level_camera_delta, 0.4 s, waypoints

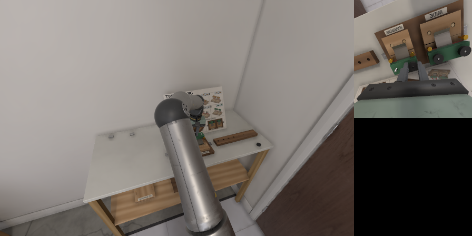R 104 596 644, 0 100 0, -100 0 -8, 23. Base. Camera 677, 0 59 81, 100 0 0

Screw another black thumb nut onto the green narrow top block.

R500500501501499500511 B501500500
